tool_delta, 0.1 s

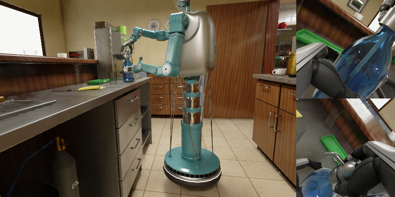R -176 -103 1511, 0 100 0, -99 0 -15, 36, tips 15 20 124, 22 72 125, 4 70 125. L -176 34 1506, -15 25 96, 99 0 16, 91, tips 15 8 124, 21 -99 126, 4 -96 125. Base. Camera 1026, -1 18 98, 100 4 0

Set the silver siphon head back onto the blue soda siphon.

R501500503500500500485t504533489i498479494m501491496 L500500500500500500484t500460501i500518502m500511500 B500500500
